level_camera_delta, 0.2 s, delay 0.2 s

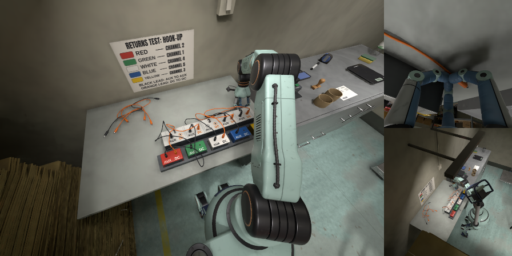R 314 635 553, 13 94 -33, 91 2 41, 0, tips 0 -4 133, 7 6 129, -5 4 133. Base. Camera 1503, 0 85 53, 100 0 0

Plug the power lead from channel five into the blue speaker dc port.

R500467500499500500506t500515488i487490489m521487480 B500500500
